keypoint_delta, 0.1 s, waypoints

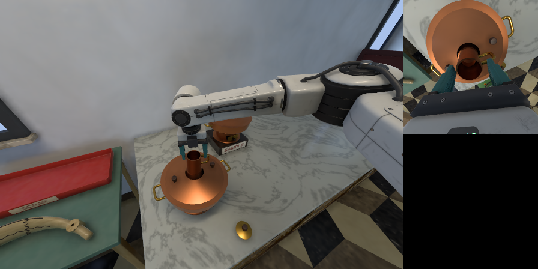R -29 379 380, 5 100 2, 100 -5 9, 73. Base. Camera 665, 0 60 80, 100 0 0

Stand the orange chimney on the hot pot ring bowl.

R501495500498499498498500500 B500500500
